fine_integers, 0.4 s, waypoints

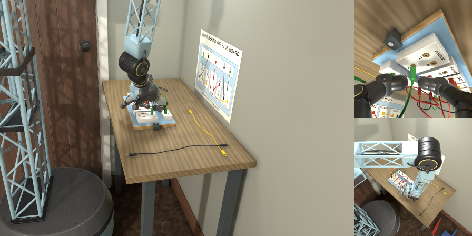R 470 -196 78, 33 45 -83, -81 59 -1, 15, tips 0 -20 158, 30 123 158, 0 18 160, -30 118 163. Camera 265 -1342 616, 24 86 -44, 97 -23 8
46981,-19550,7808,-11819,23068,3478,1508,0,-2028,15750,3034,12331,15760,0,1810,15999,-3034,11810,16272

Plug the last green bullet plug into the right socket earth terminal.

46922,-19371,8367,-12346,24103,2852,1434,0,-1923,15766,3034,12371,15708,0,1845,15994,-3034,12516,15708
